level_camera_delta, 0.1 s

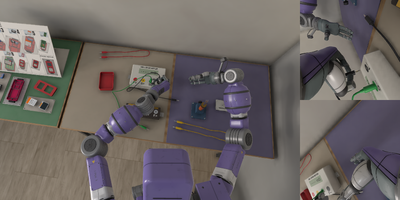R 229 976 462, -96 27 -3, 23 87 42, 96, tips 15 -12 123, 21 106 124, 4 106 125, -13 107 122. L 57 973 468, -15 39 91, -99 1 -16, 1, tips 18 -34 106, 19 -55 108, 6 -45 63, -10 -43 56. Base. Camera 1068, 1 94 33, 100 -1 0

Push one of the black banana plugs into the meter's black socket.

R500500500 L500507500500501500499t500493497i501508496m500500500r500500500 B500500500
